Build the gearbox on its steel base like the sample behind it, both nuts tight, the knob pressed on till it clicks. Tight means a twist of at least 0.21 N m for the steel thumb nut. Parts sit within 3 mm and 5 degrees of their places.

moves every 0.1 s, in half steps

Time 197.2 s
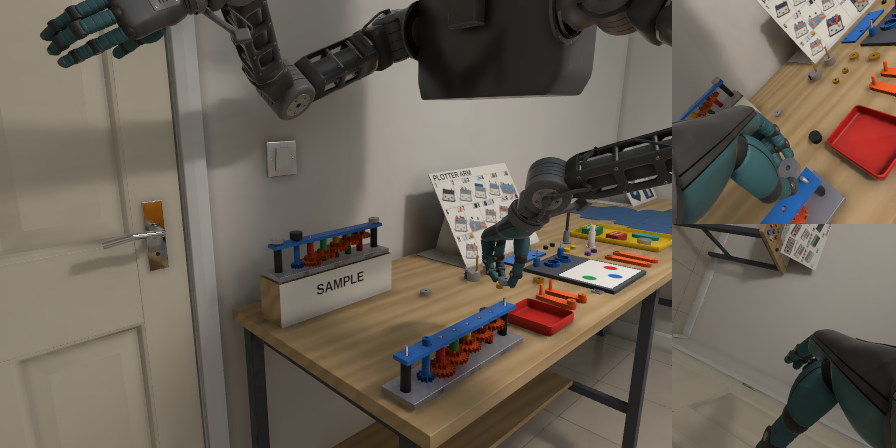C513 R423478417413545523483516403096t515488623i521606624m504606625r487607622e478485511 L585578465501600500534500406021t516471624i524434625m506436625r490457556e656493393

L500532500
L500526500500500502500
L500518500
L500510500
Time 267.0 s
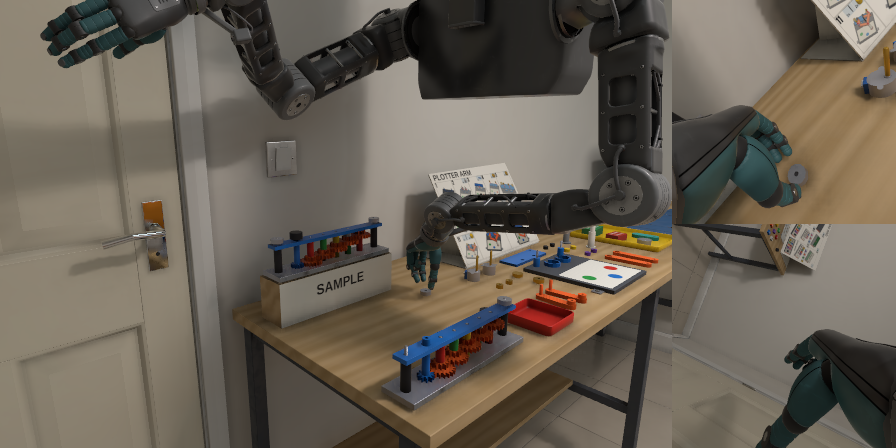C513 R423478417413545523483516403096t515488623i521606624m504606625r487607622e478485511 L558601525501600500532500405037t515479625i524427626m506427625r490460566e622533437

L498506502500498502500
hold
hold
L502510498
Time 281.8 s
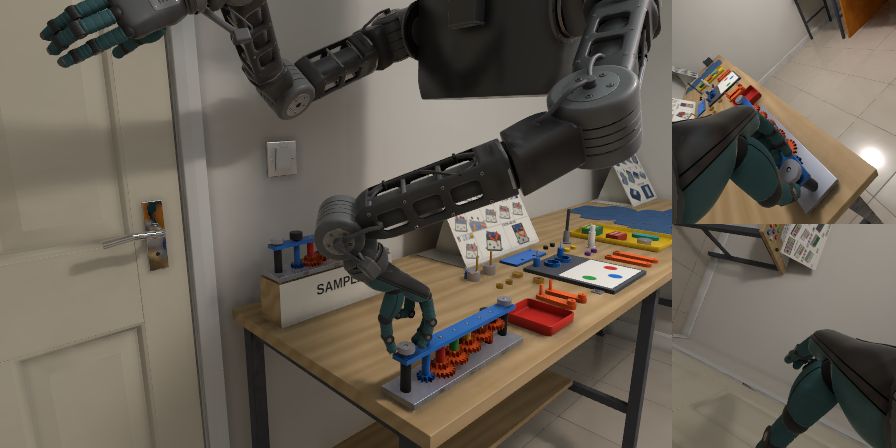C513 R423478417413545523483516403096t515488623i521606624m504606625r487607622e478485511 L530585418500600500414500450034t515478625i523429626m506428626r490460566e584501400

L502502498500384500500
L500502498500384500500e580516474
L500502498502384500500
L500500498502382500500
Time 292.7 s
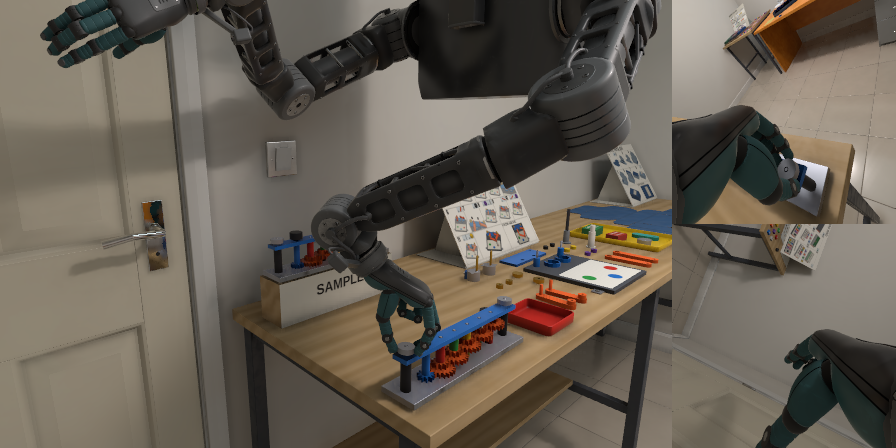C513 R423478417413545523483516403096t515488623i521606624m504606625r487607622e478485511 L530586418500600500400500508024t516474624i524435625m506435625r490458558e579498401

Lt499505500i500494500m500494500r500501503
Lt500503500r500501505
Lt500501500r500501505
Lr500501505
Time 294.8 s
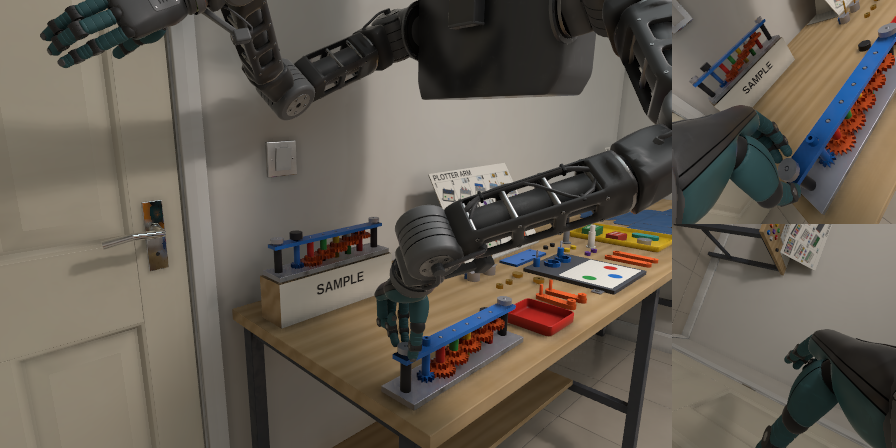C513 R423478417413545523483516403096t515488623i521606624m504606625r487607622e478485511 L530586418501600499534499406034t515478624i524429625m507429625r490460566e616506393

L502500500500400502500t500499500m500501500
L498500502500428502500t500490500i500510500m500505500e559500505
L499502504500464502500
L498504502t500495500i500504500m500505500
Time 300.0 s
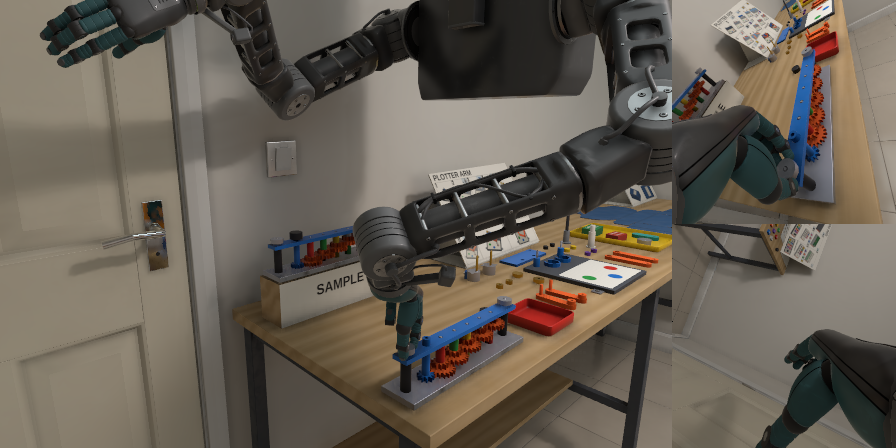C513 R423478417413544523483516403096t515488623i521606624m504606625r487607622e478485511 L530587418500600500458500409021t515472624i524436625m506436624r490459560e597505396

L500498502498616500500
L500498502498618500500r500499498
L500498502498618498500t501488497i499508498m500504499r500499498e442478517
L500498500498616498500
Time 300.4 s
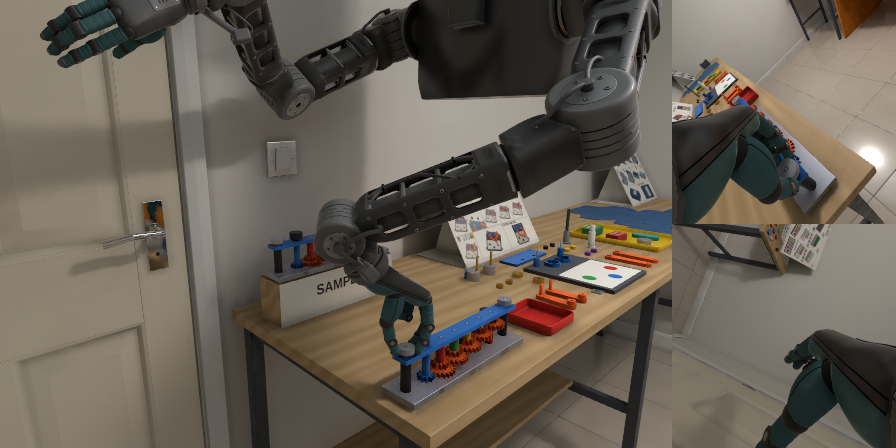C513 R423478417413544523483516403096t515488623i521606624m504606625r487607622e478485511 L530586418500600500404500471021t516472624i524436626m506436624r490458557e582501400

L500498500500584500500t500494499i500504499m500502500r500501500
L500498500500538500500t500501500i499500500m500500499r500501501
Lt500503500i499498500m500497500
L500498500t500504500i500495500m500495500r500500501
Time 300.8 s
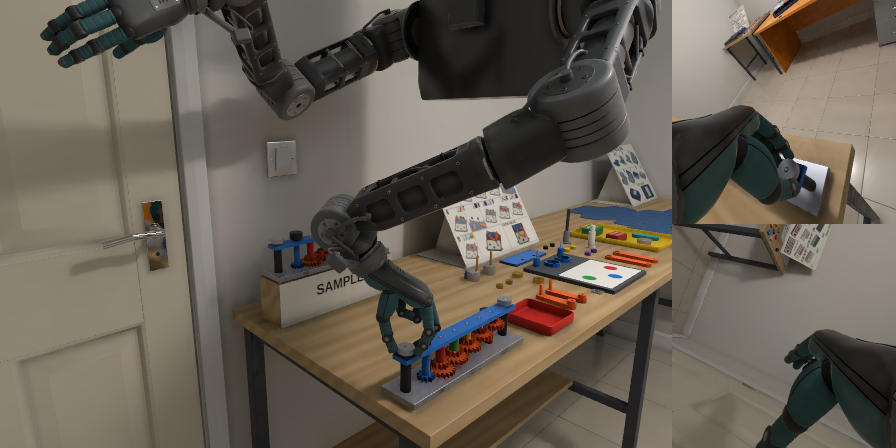C513 R423478417413545523483516403096t515488623i521606624m504606625r487607622e478485511 L530586418500600500400500508024t516474625i523434626m506435625r490459557e579499401

Lt500505499i500492499m500493500r500500503
Lt500503500i500495499m500496500r500501506
hold
Lr500501505
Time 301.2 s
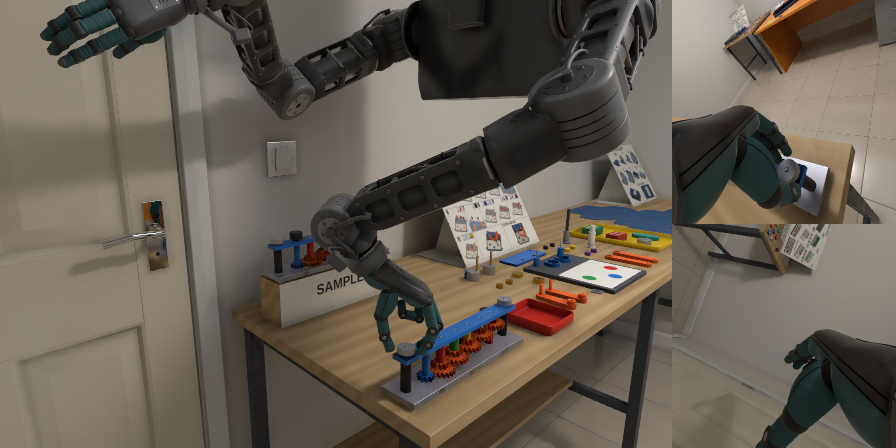C513 R423478417413545523483516403096t515488623i521606624m504606625r487607622e478485511 L530586418500600500400500508035t516478624i523428625m506429625r490460562e579499401

L500498500r500500503
L500496500m500499500
Lt499500500r500500501
hold
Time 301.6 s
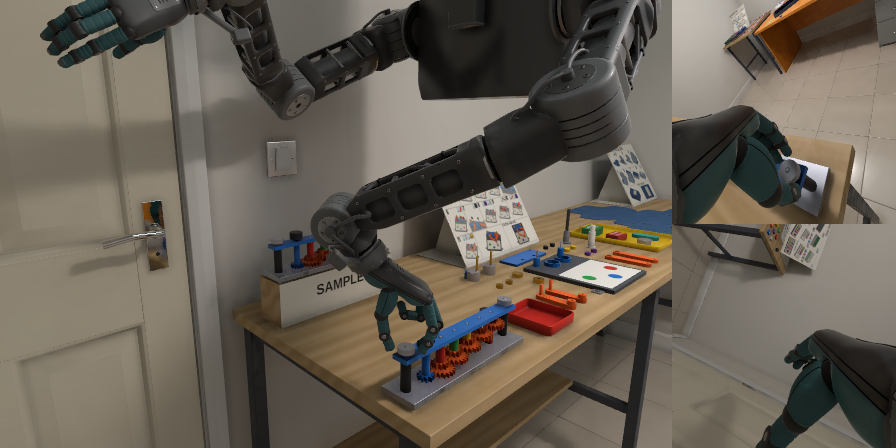C513 R423478417413545523483516403096t515488623i521606624m504606625r487607622e478485511 L530586418500600500400500508035t515478624i523428625m506428625r490460566e579499401

Lr500500501
hold
L500500500500498500500
L500500500500466500500
L500500502500422500500
L502502500500394500500e535516490
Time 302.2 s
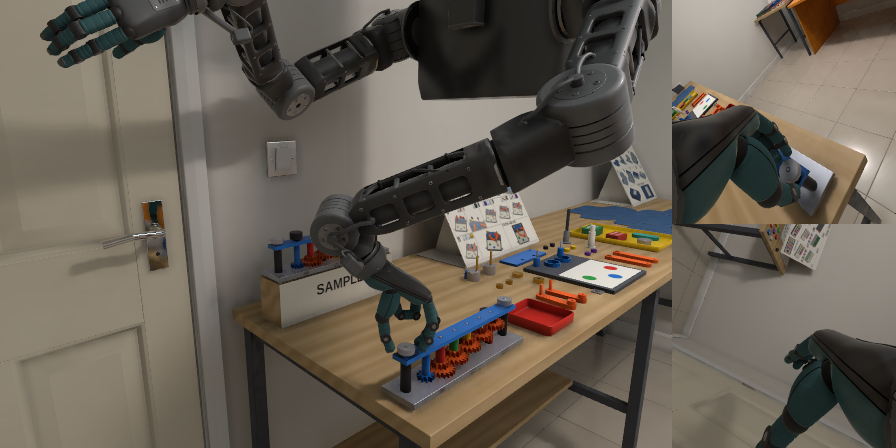C513 R423478417413545523483516403096t515488623i521606624m504606625r487607622e478485511 L530586418500600500404500472035t515478624i523428625m506428625r490460566e581500400

L502502500500384500500
L500500498500384500500
L500500498502384500500
L500500498502384500500e590512472
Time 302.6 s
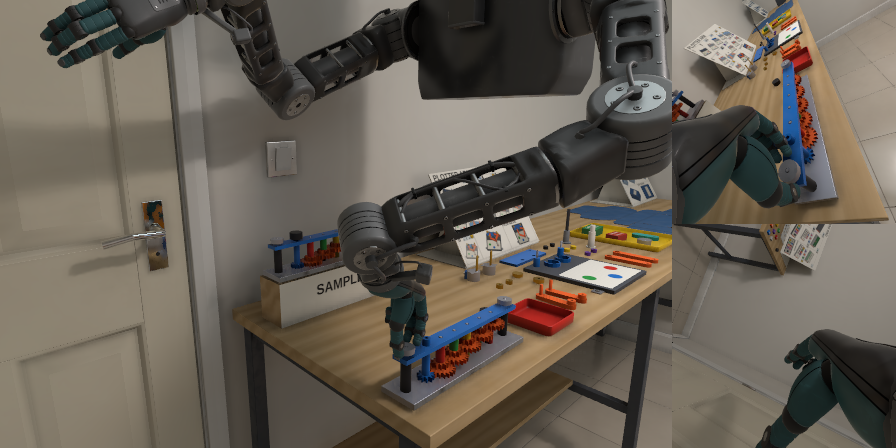C513 R423478417413545523483516403096t515488623i521606624m504606625r487607622e478485511 L530586418500600500456500410035t515478624i523428625m506428625r490460566e594504397

L500502498500384500500
L500500498500384502500
L502500500500384502500
L502500500500388502500e602496489
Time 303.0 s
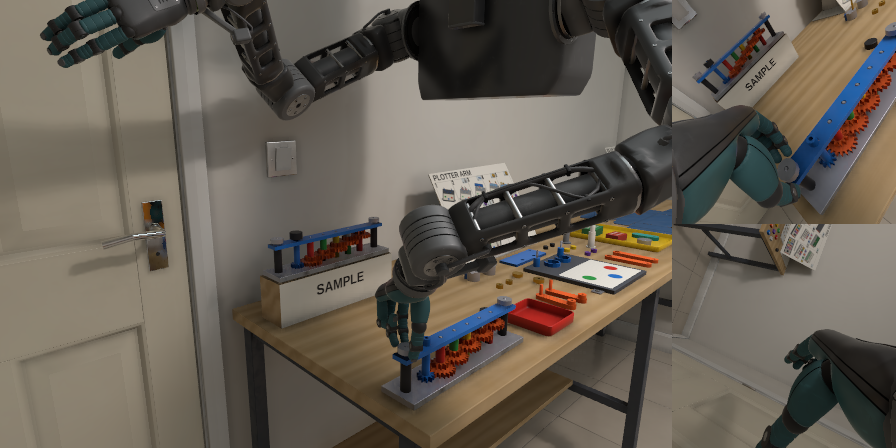C513 R423478417413545523483516403096t515488623i521606624m504606625r487607622e477485511 L530586418501600499537499407035t515478624i523428625m506428625r490460566e615506393

L500500500500396502500
L500500502501418504500t500490500i500508500m500509500
L501502504501454504500t501496499i500501500m500501500e539504508
L498502502t500498500i500501500m500501500
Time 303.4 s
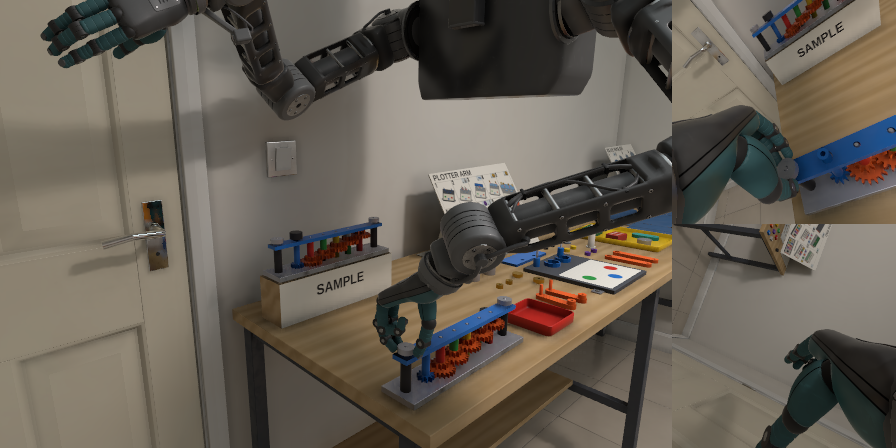C513 R423478417413545523483516403096t515488623i521606624m504606625r487607622e478485511 L530587418500600500576500435026t515473624i523432625m506432625r490460566e628505393

L498502500t500496500i500504500m500504500
L500502500498516500500t500497500i500504500m500504500
L502502502500550498500t500496500i500504500m500504500
L500502502500582498500t500498500i500501500m501500500
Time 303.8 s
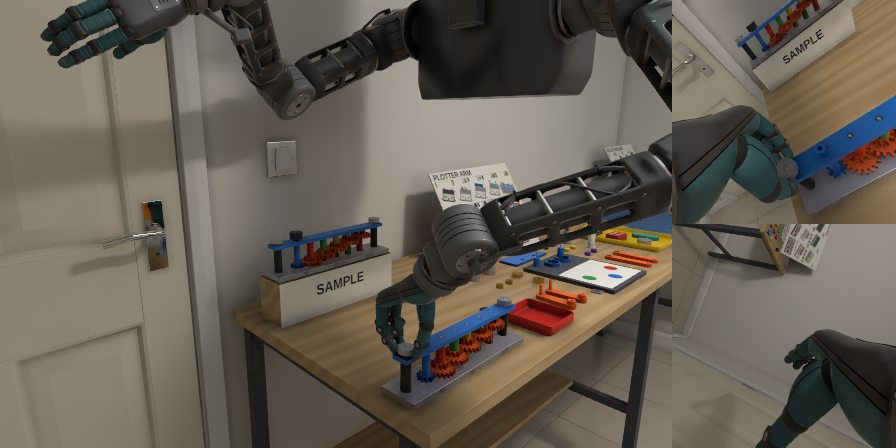C513 R423478417413545523483516403096t515488623i521606624m504606625r487607622e478485511 L530587418501600500560499420023t515472625i524434625m506434625r490460566e626505393

L498500500500602500500t501493498i500503499m500503499r500500499
L498500502500612500500t501488497i499506499m500506498r500500497
L498498502500616500500t501486496i499507498m500507497
L499498504500618500500t500486496r500500497
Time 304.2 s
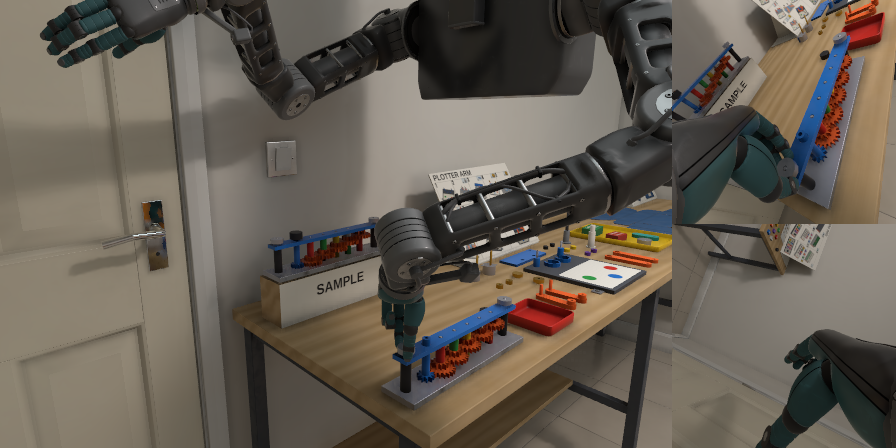C513 R423478417413544523483516403096t515488623i521606624m504606625r487607622e478485511 L530587418499600500484500401021t516471624i524435625m506435625r490460563e607506394

L501498504500618498500t500485496i499507498m500507498r500500497
L501498504500618498500e405480523
L501498504500618498500i499506499m500506498r500500497
L500498502498618500500
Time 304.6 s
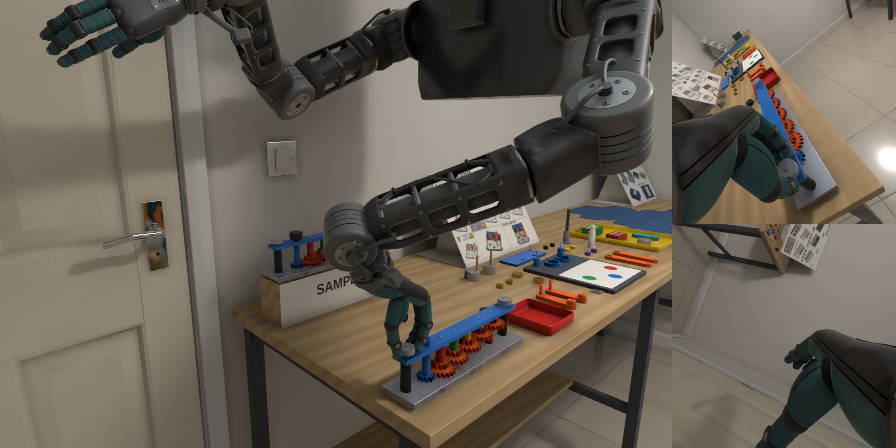C513 R423478417413544523483516403096t515488623i521606624m504606625r487607622e478485511 L530587418500600500416500446021t516471625i524436625m506436625r490460560e588503399

L500496502498618500500r500499497
L500496502498612500500t500487496i499504498m500504498
L500496502498574498500t500495499i500502499m500502499r501500500
L500496502498532498500t500501500i500499500m500499500r500501502
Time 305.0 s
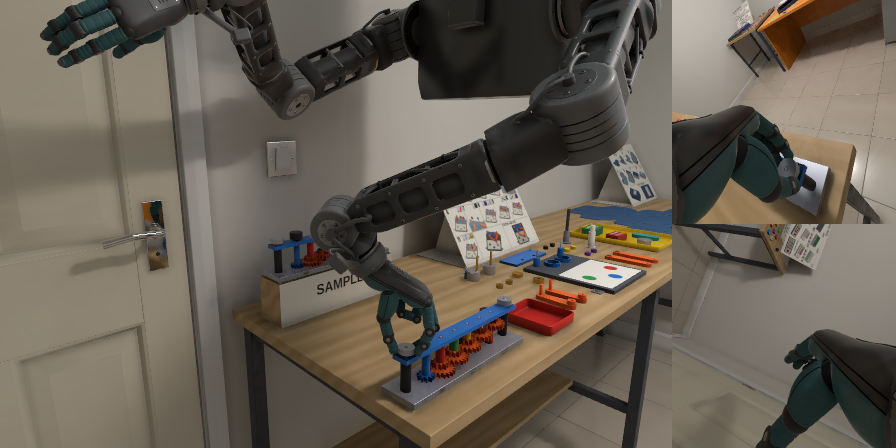C513 R423478417413545523483516403096t515488623i521606624m504606625r487607622e478485511 L530586418500600500400500507022t517472625i524435625m506436625r490459558e580500401

Lt499503500i500497500m500497500
Lt499504500i500495500m500495500
Lt499506499i500494500m500493500r500500503
Lt499504499i500496500m500495500r500500504
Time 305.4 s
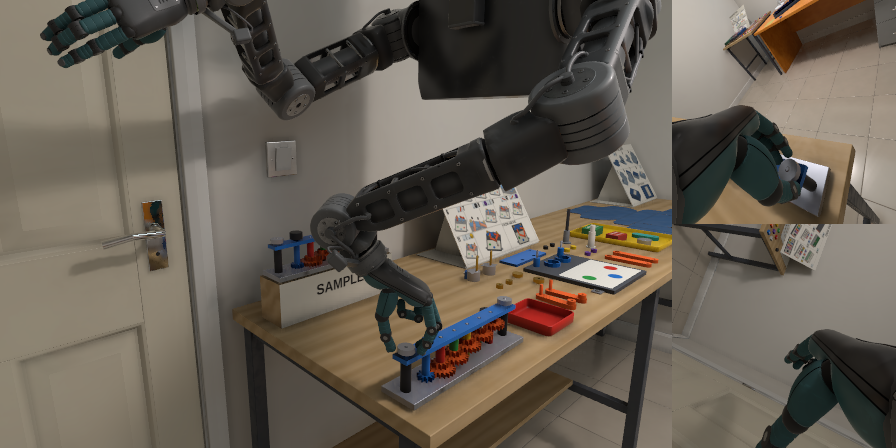C513 R423478417413545523483516403096t515488623i521606624m504606625r487607622e478485511 L530586418500600499400500508033t516477624i524429625m506430625r490460561e580500401

Lt499502500m500498500r500500505
hold
L500498500
L500496500500494500500t500499500r500500501
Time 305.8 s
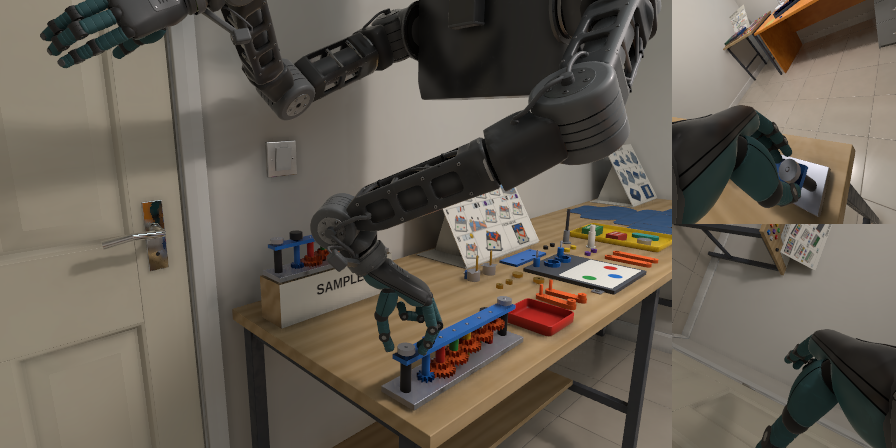C513 R423478417413545523483516403096t515488623i521606624m504606625r487607622e478485511 L530586418500600499400500508035t515478625i524428625m506429625r490460565e580500401

L500498500500458500500e507502496
L500500500502414500500
L502502498500390500500
L502502498500384500500
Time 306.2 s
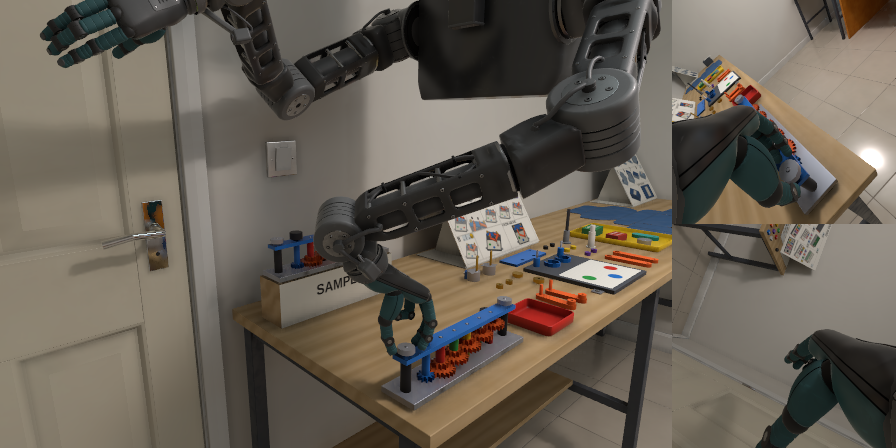C513 R423478417413545523483516403096t515488623i521606624m504606625r487607622e477485511 L530586418500600499414500450034t515478625i524428625m506429625r490460566e584502400

L502502500500384500500e568516475
L502500498502384500500
L500500498500384502500
L500502500500384502500
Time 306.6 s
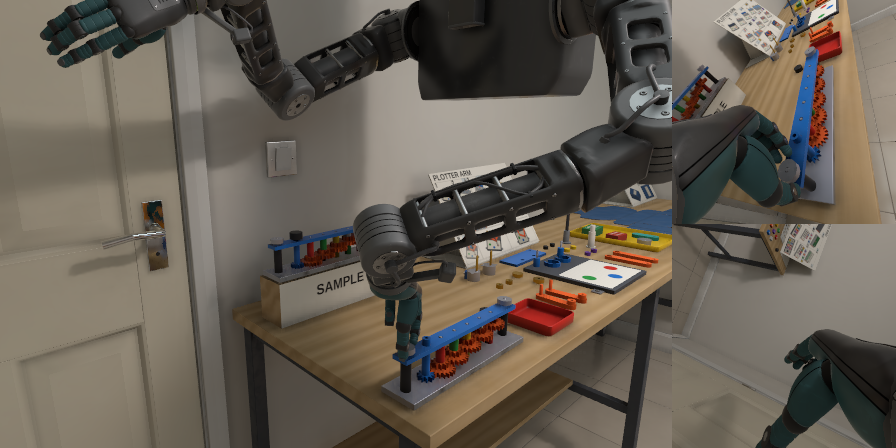C513 R423478417413545523483516403096t515488623i521606624m504606625r487607622e477485511 L530586418500600499480499402034t515478625i524428625m506429625r490460566e600505395

L502502500500384502500e607506482
L502502498500384502500
L500500498500386502500
L500500502500392502500t500497500i500502500m500502500e594504506
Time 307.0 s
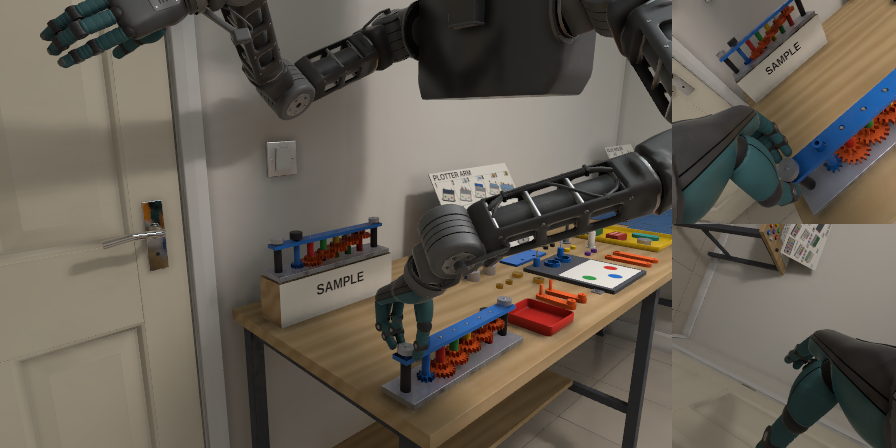C513 R423478417413545523483516403096t515488623i521606624m504606625r487607622e478485511 L530586418501600499558499419034t515478625i524428625m506429625r490460566e621506393

L500500502501426504500t500494500i500510500m500510500
L500502502501466504500i500510500m500505500
L498502500t500495500i500505500m500505500
L500502500500502500500t500499500m500501500
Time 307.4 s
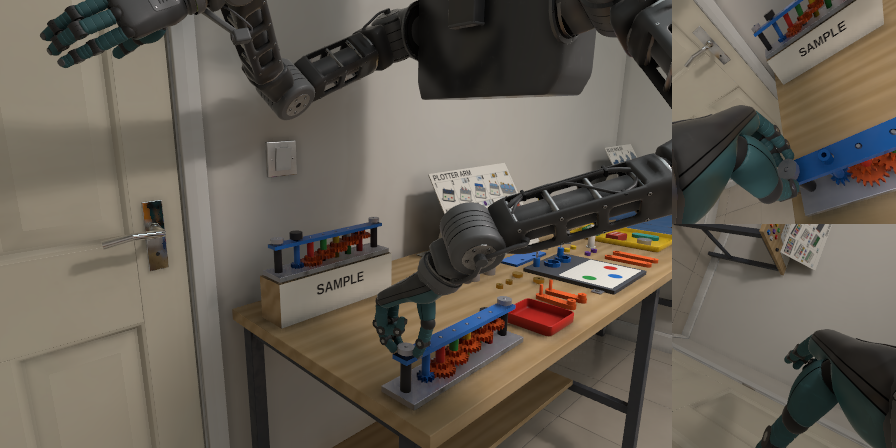C513 R423478417413545523483516403096t515488623i521606624m504606625r487607622e478485511 L530587418500600500576500435023t515473625i524435626m506435626r490460566e629507394

L502502500500530500500t500494498i499503499m500503499e480506502
L500504500498568500500t501489497i499507498m500506498r500500497
L500502500498596500500t501486496i499509497m500508497
L500500502500610500500r500500497
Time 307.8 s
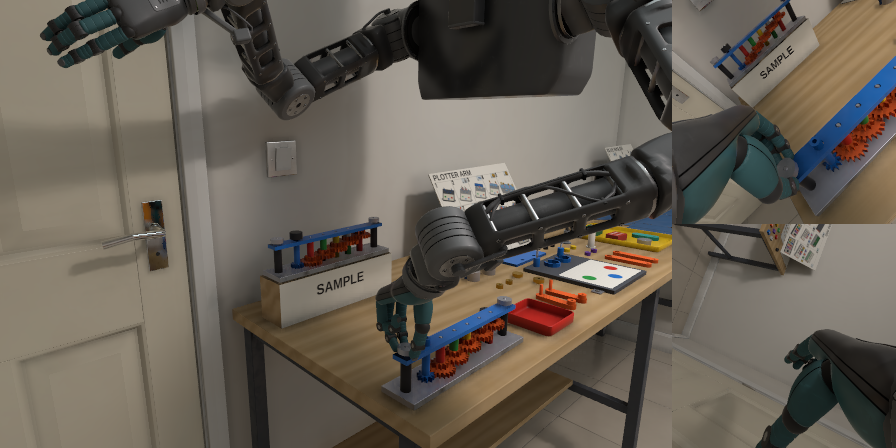C513 R423478417413544523483516403096t515488623i521606624m504606625r487607622e478485511 L530587418499600499535500406020t516471624i524436625m506436625r490460563e621508394

L500500502500616498500i499509498r500500497
L500498502500618498500
L500498502500616498500i498507498r500500497
L500498502500616500500
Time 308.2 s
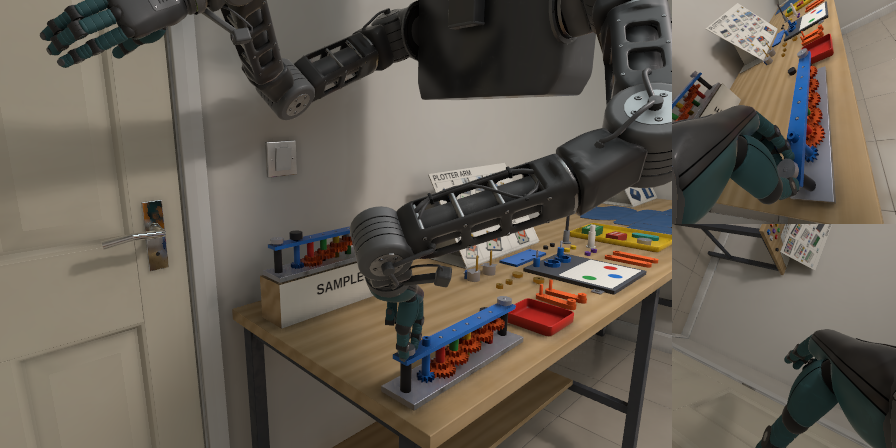C513 R423478417413544523483516403096t515488623i521606624m504606625r487607622e478485511 L530587418500600500454500411020t516472624i524437625m507437625r490460560e599507397

L500498502500616500500t500486496r500499497e413478522
L500498502500618500500
L500498502498618500500
L500498502498618500500t499486496r500499498
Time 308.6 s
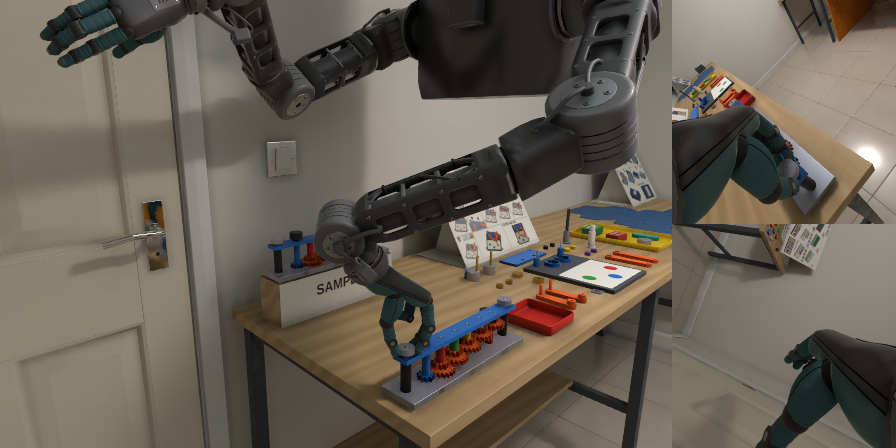C513 R423478417413544523483516403096t515488623i521606624m504606625r487607622e478485511 L530587418499600500403500475020t516472624i523436625m506437625r490459557e584503401

L500498502498596500500t499492498i500504499m500503499r500499499
L498496502498552500500t500499500i500501500m500501500r500500501
L500496502500516500500t500502500i500498500m500498500
Lt500504500i499496500m500496500r500501501
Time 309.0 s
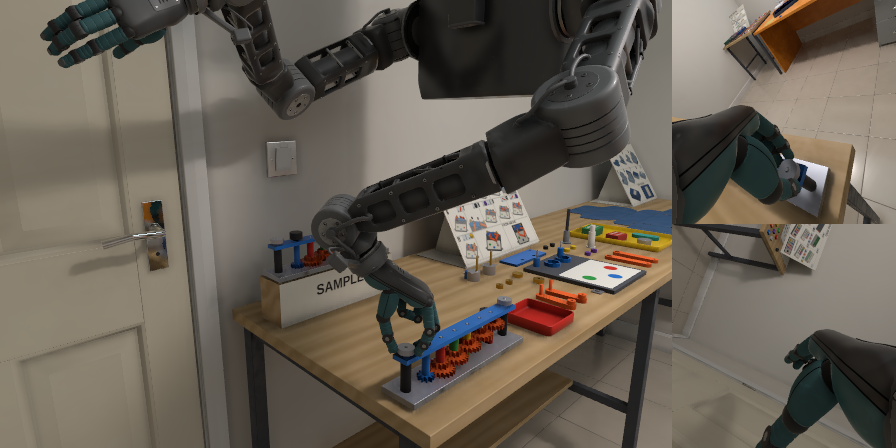C513 R423478417413545523483516403096t515488623i521606624m504606625r487607622e478485511 L530586418500600500400500508024t516474625i524435626m507436625r490459558e581501402

Lt500506500i500493500m500493500r500501502
Lt499505500i500494500r500501505
Lt499502500i500497500m500496500r500501506
Lr500500505
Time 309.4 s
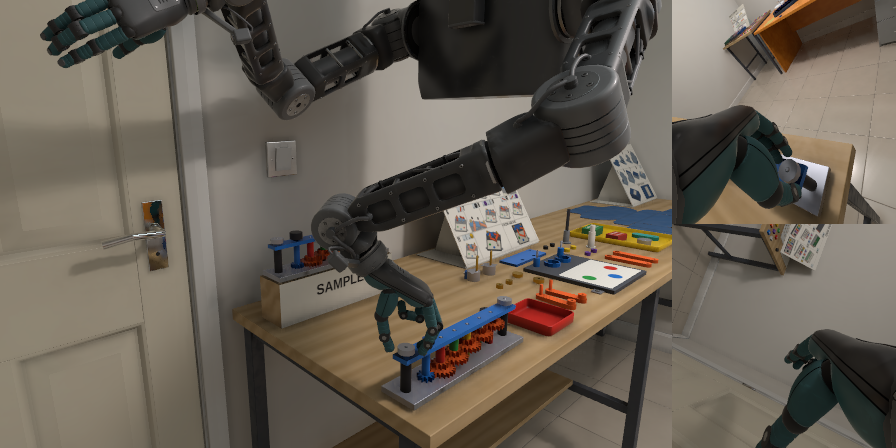C513 R423478417413545523483516403096t515488623i521606624m504606625r487607622e478485511 L530586418500600500400500508035t516479625i524429626m507429625r490460563e581501402

Lr500500503
L500498500r500500502
L500496500t500499500
hold
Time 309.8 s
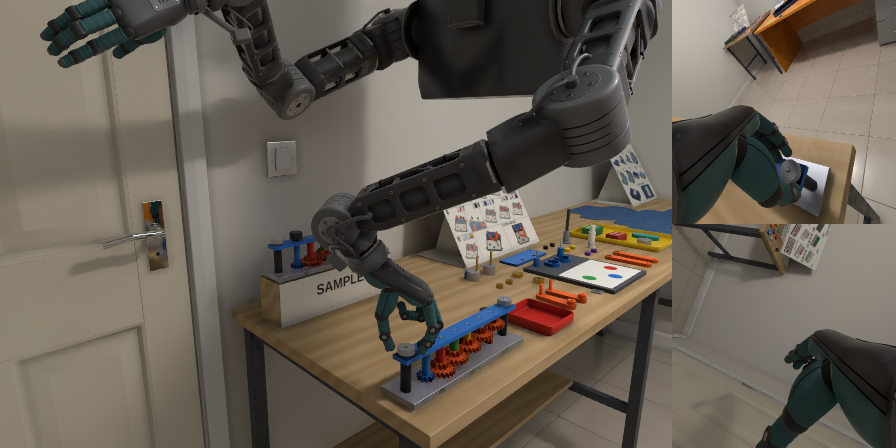C513 R423478417413545523483516403096t515488623i521606624m504606625r487607622e478485511 L530586418500600500400500508034t515478624i523429625m507429625r490460566e581501401

hold
hold
L500500500500454500500e505504497
L500502500500406500500
L499502496500384498500
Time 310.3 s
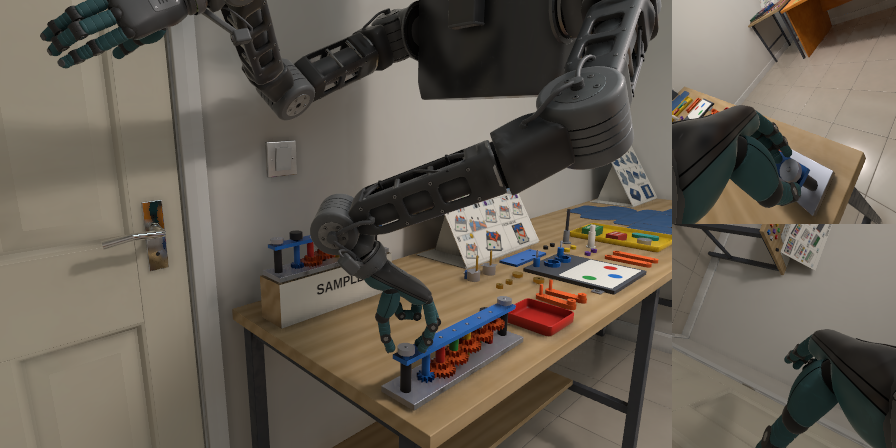C513 R423478417413545523483516403096t515488623i521606624m504606625r487607622e478485511 L530586418500600500403499476034t516478624i523429625m507429625r490460566e583502401

L500502498500384498500
L500502500500384500500
L502502498500384500500e585516475
L502500498502384500500
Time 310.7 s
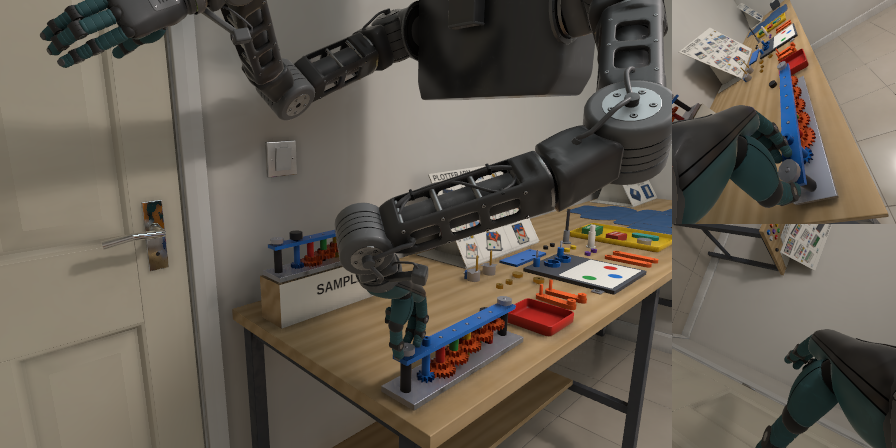C513 R423478417413545523483516403096t515488623i521606624m504606625r487607622e478485511 L530586418501600499453499412034t516478624i523429625m507429625r490460566e596506398

L500500498500384502500
L502500500500384502500e611508483
L502500500500384502500
L500500498500386502500
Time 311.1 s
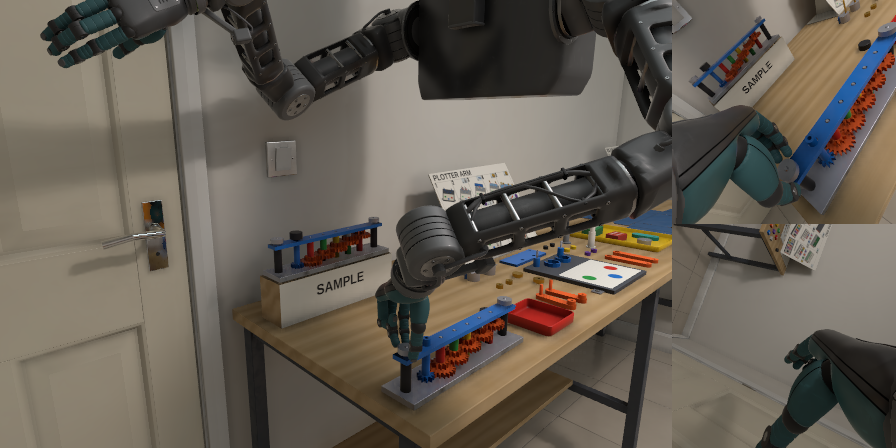C513 R423478417413545523483516403096t515488623i521606624m504606625r487607622e477485511 L530586418501600499534499406034t516478624i523429625m507429625r490460566e617508394

L500500502500394502500t499495500i500505500m500505500e593508512
L500500502500430502500
L501504504t500495500i500506500m500505500
L498502500498494502500t500495500i500506500m500505500
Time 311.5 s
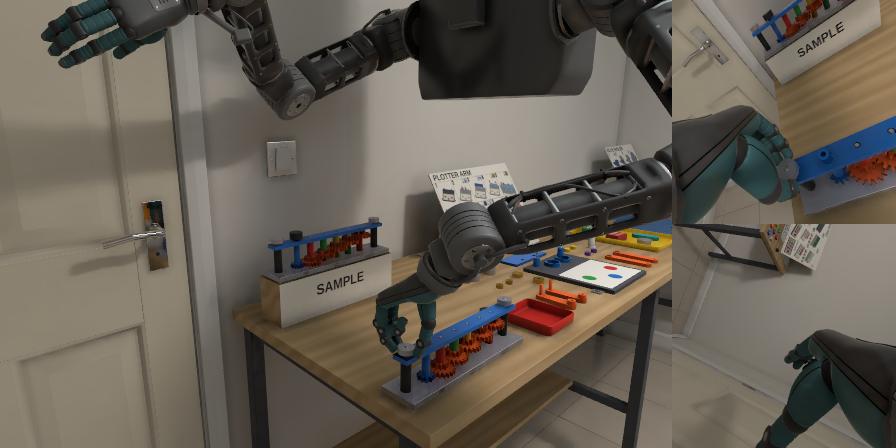C513 R423478417413545523483516403096t515488623i521606624m504606625r487607622e478485511 L530587418501600500576500435025t515473625i523434626m507433625r490460566e630509396

L500502500498504502500t500495500i500501500m500505500
L500502500500538500500t500496499i500502499m500501499
L500504500500578500500t501492497i499504498m500503498r500499498
L500502502500604500500t501491497i499506498m500504498r500500497
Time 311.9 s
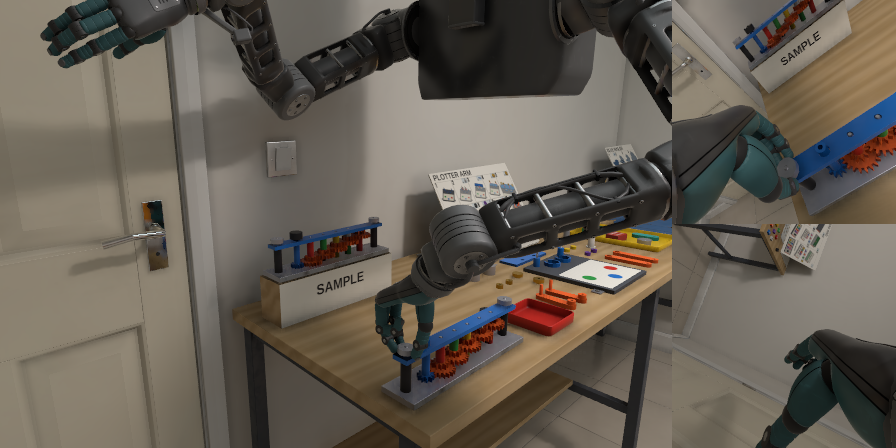C513 R423478417413545523483516403096t515488623i521606624m504606625r487607622e478485511 L529587418500600500557500418022t516471624i524434625m506435625r490460565e624509395

L500500502500614500500t500489497i499507498m500505498
L500500502500618500500t500488497r500500497
L500500502500618500500t500490497r500500497
L501500504500618498500t501488497e393480516
